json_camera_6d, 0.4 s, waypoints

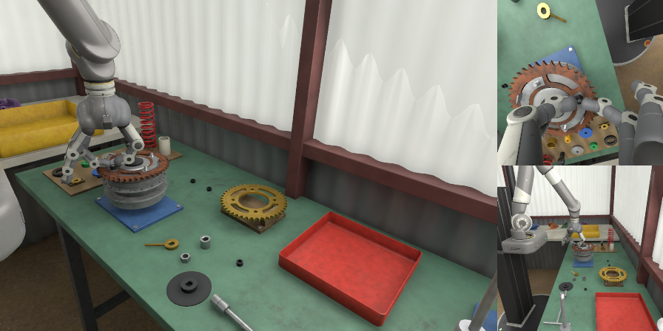R -332 -1 793, -4 90 44, -92 14 -37, 6, tips 0 -17 159, 30 98 174, 0 13 161, -30 98 175. Base. Camera 1243, 5 -90 -44
{"arm": {"position": [-0.332, -0.001, 0.793], "rotation": [0.395, 0.416, -0.819, -0.918, 0.137, -0.373], "gripper": 0.006, "thumb": [0.000, -0.017, 0.159], "index": [0.030, 0.098, 0.174], "middle": [0.000, 0.013, 0.161], "ring": [-0.030, 0.098, 0.175]}, "base": [0.000, 0.000, 0.000]}

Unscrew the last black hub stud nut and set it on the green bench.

{"arm": {"position": [-0.333, -0.001, 0.792], "rotation": [0.198, 0.435, -0.878, -0.979, 0.048, -0.196], "gripper": 0.014, "thumb": [0.000, -0.021, 0.159], "index": [0.030, 0.101, 0.173], "middle": [0.000, 0.016, 0.161], "ring": [-0.030, 0.101, 0.173]}, "base": [0.000, 0.000, 0.000]}
